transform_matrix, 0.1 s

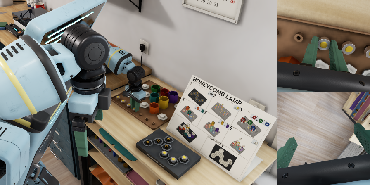R 349 -254 500, 0 0 -100, 0 100 0, 110. L 347 478 27, 1 0 -100, -76 65 -1, 22. Base. Camera 509 -712 927, -10 83 -55, 99 15 4
right matrix: -1.000 0.000 0.001 0.349 0.000 1.000 0.002 -0.254 -0.001 0.002 -1.000 0.500; gripper: 0.110
left matrix: -0.649 -0.761 0.006 0.347 -0.761 0.649 -0.004 0.478 -0.001 -0.007 -1.000 0.027; gripper: 0.022
base: 0.000 0.000 0.000

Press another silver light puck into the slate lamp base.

left matrix: -0.649 -0.761 0.007 0.347 -0.761 0.649 -0.004 0.477 -0.002 -0.008 -1.000 0.033; gripper: 0.000
